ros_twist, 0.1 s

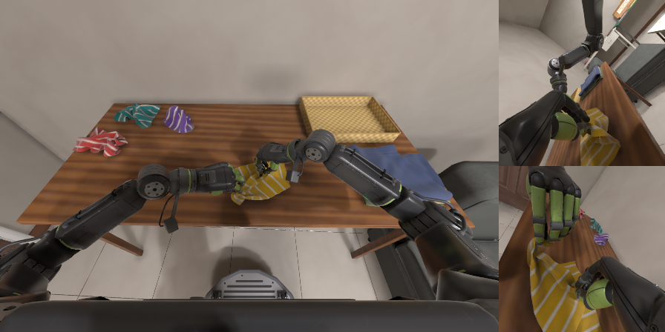R 463 -50 856, 8 12 -99, 51 85 14, 0, tips 15 43 122, 21 55 126, 4 55 124, -12 50 122, -27 52 109. L 373 38 888, 31 -42 -85, -6 89 -46, 0, tips 14 -42 124, 23 -53 126, 4 -52 124, -12 -47 121, -28 -49 109. Base. Head 0 52. Camera 97 1 1352, 62 0 -79, 0 -100 0

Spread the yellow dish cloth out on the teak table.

right_twist: {linear: {x: 0.043, y: -0.072, z: 0.096}, angular: {x: 0.00, y: -0.19, z: -0.47}}
right_gripper: {position: 0.000}
right_thumb: {thumb_x: 0.000, thumb_y: 0.000, thumb_z: 0.000}
right_index: {index_x: 0.000, index_y: 0.000, index_z: 0.000}
right_middle: {middle_x: 0.000, middle_y: 0.000, middle_z: 0.000}
right_ring: {ring_x: 0.000, ring_y: 0.000, ring_z: 0.000}
right_little: {little_x: 0.000, little_y: 0.000, little_z: 0.000}
left_twist: {linear: {x: 0.124, y: 0.004, z: 0.078}, angular: {x: -0.03, y: -0.14, z: 0.00}}
left_gripper: {position: 0.000}
left_thumb: {thumb_x: 0.000, thumb_y: 0.000, thumb_z: 0.000}
left_index: {index_x: 0.000, index_y: 0.000, index_z: 0.000}
left_middle: {middle_x: 0.000, middle_y: 0.000, middle_z: 0.000}
left_ring: {ring_x: 0.000, ring_y: 0.000, ring_z: 0.000}
left_little: {little_x: 0.000, little_y: 0.000, little_z: 0.000}
cmd_vel: {linear: {x: 0.000, y: 0.000}, angular: {z: 0.00}}
head: {pan: 0.00, tilt: 0.00}
